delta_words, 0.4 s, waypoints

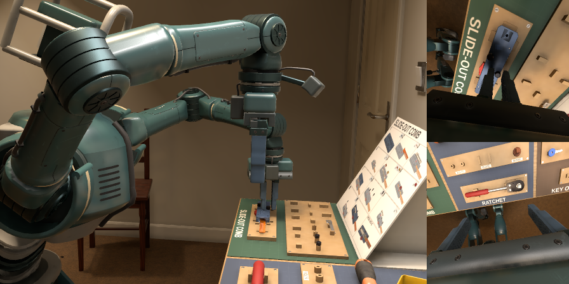R 74 182 802, 0 100 0, -8 0 -100, 110. L 151 391 1278, 0 100 0, 100 0 4, 15. Base. Camera 432, 0 18 98, 100 -2 0

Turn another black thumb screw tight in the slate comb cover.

R right 0 L near 1 ccw 56 B500500500
